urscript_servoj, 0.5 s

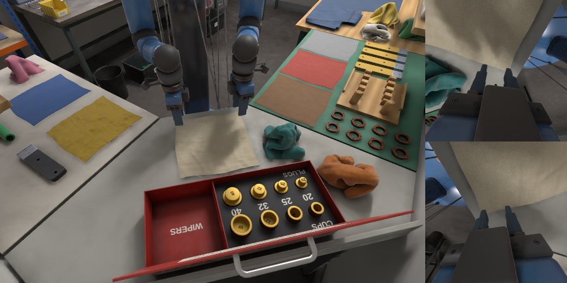R joints -6 -9 119 1 -108 -68, 380 -179 62, 4 1 -100, 96 -27 3, 40. L joints -28 3 108 0 -108 -62, 409 40 64, 3 -2 -100, -100 0 -3, 40. Torso joints 687. Base. Camera 969 -246 625, -61 19 -77, 33 95 -2
servoj([-0.1134, -0.1500, 2.0844, 0.0096, -1.8930, -1.1809]) # right
rq_move(147) # right
servoj([-0.4899, 0.0468, 1.8817, 0.0027, -1.8896, -1.0787]) # left
rq_move(147) # left
set_torso([0.687])
set_base([0.000, 0.000, 0.0000])

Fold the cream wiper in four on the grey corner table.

servoj([-0.1432, -0.1965, 2.0892, 0.0014, -1.8914, -1.2890]) # right
servoj([-0.5214, 0.0178, 1.8711, 0.0008, -1.8879, -1.1858]) # left
set_base([0.000, 0.000, -0.0001])
